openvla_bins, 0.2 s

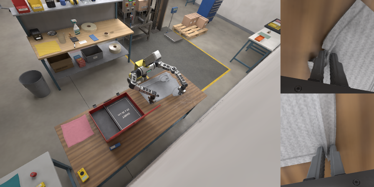R 145 129 1803, -13 59 80, 61 68 -40, 11. L 594 5 1969, -13 59 80, -61 -68 41, 12. Base. Camera 1512, 13 -59 -80

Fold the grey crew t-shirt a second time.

128 127 128 128 128 127 12 128 128 128 129 128 128 13 128 128 128
